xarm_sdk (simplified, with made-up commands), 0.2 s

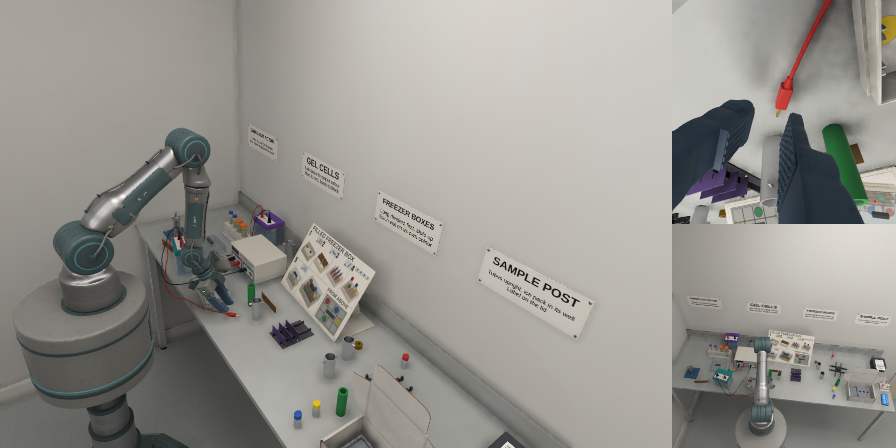R 449 7 915, 42 -19 -89, 68 71 17, 26. Base. Camera -20 -1203 1920, 55 70 -45, 81 -58 8
arm.set_servo_cartesian([449.2, 7.3, 914.5, 169.1, 25.1, 131.5])
arm.set_gripper_position(245)
base.move(0.0, 0.0, 0.0)

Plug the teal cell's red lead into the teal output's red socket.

arm.set_servo_cartesian([448.6, 6.3, 914.3, 169.2, 25.1, 131.5])
base.move(0.1, -0.1, 0.0)
